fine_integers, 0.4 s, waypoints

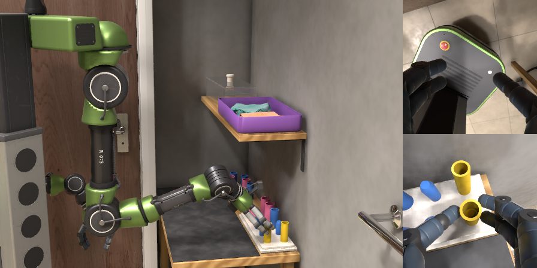R 440 -524 815, 39 -56 -73, -80 -60 4, 21, tips 0 -19 145, 12 18 147, -12 20 148. L 258 60 645, 0 0 -100, 45 -89 0, 56, tips 0 37 145, 12 -36 147, -12 -36 146. Base. Camera -873 -1267 1480, 77 59 -24, 61 -80 0
44035,-52403,81504,23614,-11472,9032,2111,0,-1931,14538,1151,1831,14672,-1152,1950,14750,25770,6012,64479,-30554,-7294,-46,5562,0,3684,14533,1151,-3586,14675,-1152,-3589,14635,0,0,0

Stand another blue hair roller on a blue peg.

44040,-52405,81513,23614,-11472,9033,3169,0,-2531,14538,1152,2331,14672,-1152,2453,14632,25836,6014,64452,-30572,-7421,-34,5559,0,3680,14535,1151,-3640,14678,-1152,-3624,14640,-25,32,2
